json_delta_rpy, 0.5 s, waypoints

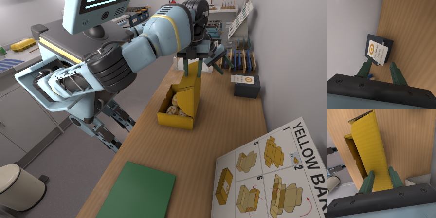R 549 -10 228, 2 0 -100, 100 1 2, 41. L 682 242 129, 71 -1 -70, -70 0 -71, 50. Base. Camera 645 -554 533, -31 68 -67, 94 33 -9

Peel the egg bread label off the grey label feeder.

{"right": {"position": {"x": -35.9, "y": 0.9, "z": -20.3}, "rotation": {"roll": -0.1, "pitch": -6.2, "yaw": 0.1}, "grip": 0.34}, "left": {"position": {"x": 0.2, "y": -0.1, "z": -0.4}, "rotation": {"roll": -0.1, "pitch": 0.1, "yaw": 0.1}}}
